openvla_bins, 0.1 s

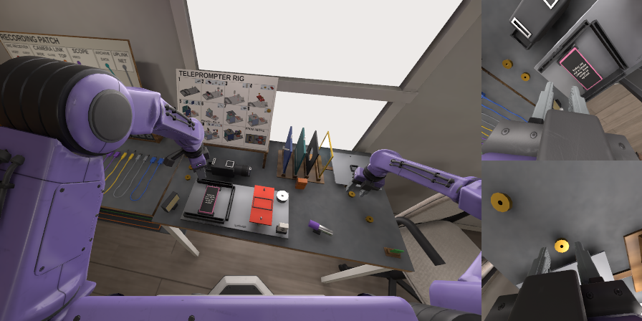R 500 132 769, 0 62 78, -90 -34 27, 44. L -159 47 692, -1 63 78, 43 71 -56, 29. Base. Head 0 52. Camera 1528, 0 -62 -78

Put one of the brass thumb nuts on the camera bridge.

128 131 131 128 121 120 119 128 128 128 128 128 128 78 128 128 128 128 128
